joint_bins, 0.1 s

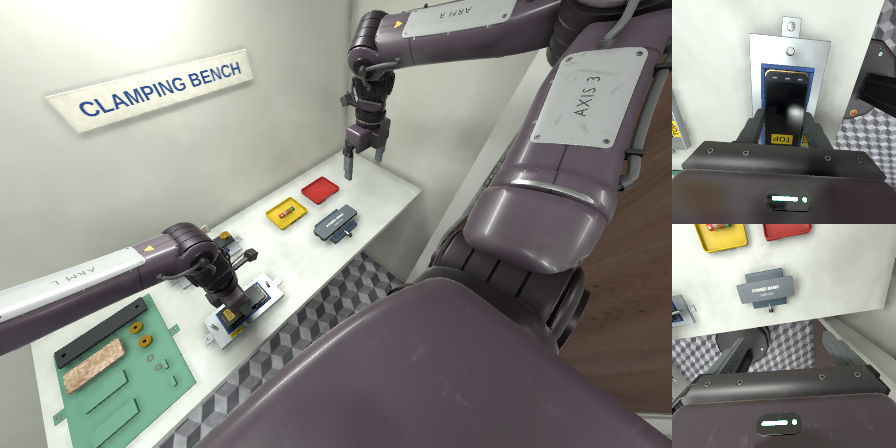R joints -18 127 8 99 -70 32 114, 440 -456 278, 0 0 -100, 0 -100 0, 110. L joints 91 7 -116 86 -63 2 -97, 449 -6 42, 0 -1 -100, -100 -6 0, 55. Torso joints 761. Base. Camera 112 -54 661, 46 -42 -78, -67 -74 0

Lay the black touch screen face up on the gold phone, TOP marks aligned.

128 128 128 128 128 128 128 255 127 128 127 127 129 128 128 119 128 128 128 128
